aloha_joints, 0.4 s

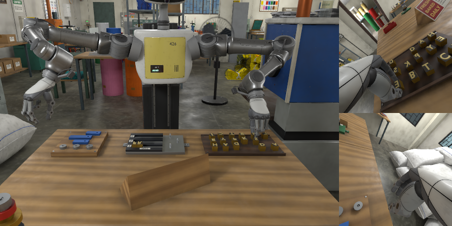R joints 58 99 -63 111 -118 75 -92, 525 -520 133, 0 0 -100, 61 -79 0, 29, tips 15 28 134, 25 73 135, 7 73 135, -11 44 72. L joints 53 83 -82 130 27 -52 83, 560 320 32, 2 0 -100, -100 8 -2, 10, tips 15 -31 135, 17 -69 136, 7 -47 80, -11 -43 71. Torso joints 653. Base. Camera 1478 -184 478, -93 14 -34, 15 99 0
[0.930, 1.450, -1.434, 2.275, 0.468, -0.900, 1.442, 0.10, 0.015, -0.031, 0.135, 0.017, -0.069, 0.136, 0.007, -0.047, 0.080, -0.011, -0.043, 0.071, 1.014, 1.726, -1.092, 1.932, -2.056, 1.307, -1.614, 0.28, 0.015, 0.028, 0.134, 0.025, 0.073, 0.135, 0.007, 0.073, 0.135, -0.011, 0.044, 0.072, 0.653, 0.000, 0.000, 0.000]

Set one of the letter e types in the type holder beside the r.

[0.943, 1.458, -1.428, 2.288, 0.488, -0.913, 1.440, 0.00, 0.016, -0.047, 0.130, 0.019, -0.053, 0.131, 0.007, -0.047, 0.076, -0.011, -0.043, 0.068, 1.013, 1.727, -1.092, 1.932, -2.056, 1.307, -1.614, 0.28, 0.014, 0.028, 0.134, 0.026, 0.073, 0.135, 0.007, 0.073, 0.135, -0.011, 0.044, 0.072, 0.653, 0.000, 0.000, 0.000]
